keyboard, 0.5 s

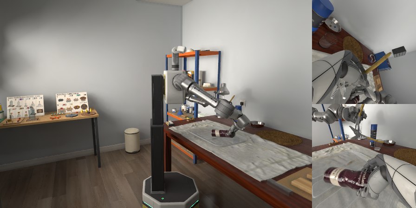R 626 583 1635, -46 82 35, 57 -4 82, 56, tips 13 15 134, 25 86 135, 6 88 135, -11 88 131. L 681 381 1844, 7 0 -100, -91 -40 -6, 0, tips 19 -44 120, 19 -64 123, 7 -48 68, -11 -46 60. Base. Camera 660, 0 19 98, 100 2 0

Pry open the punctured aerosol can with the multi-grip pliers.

R> d3 f2 w5 e20 x15
